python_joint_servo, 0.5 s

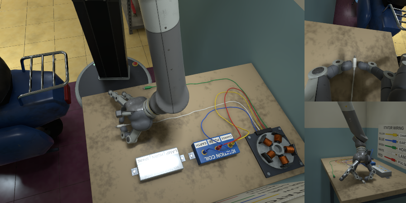R joints -32 69 -3 83 -51 64 -153, 566 131 15, -3 -59 -81, -97 -17 16, 13, tips 0 -20 157, 30 125 157, 0 17 160, -30 124 158. Torso joints 883. Camera 824 208 674, -47 6 -88, 5 100 4
arm.servo_j([-0.555, 1.208, -0.047, 1.454, -0.894, 1.111, -2.668])
arm.gripper.move(0.013)
arm.move_thumb(0.000, -0.020, 0.157)
arm.move_index(0.030, 0.125, 0.157)
arm.move_middle(0.000, 0.017, 0.160)
arm.move_ring(-0.030, 0.124, 0.158)
torso.move(0.883)

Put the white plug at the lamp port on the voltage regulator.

arm.servo_j([-0.553, 1.221, -0.048, 1.450, -0.897, 1.098, -2.660])
arm.gripper.move(0.006)
arm.move_thumb(0.000, -0.016, 0.158)
arm.move_middle(0.000, 0.013, 0.160)
arm.move_ring(-0.030, 0.125, 0.157)
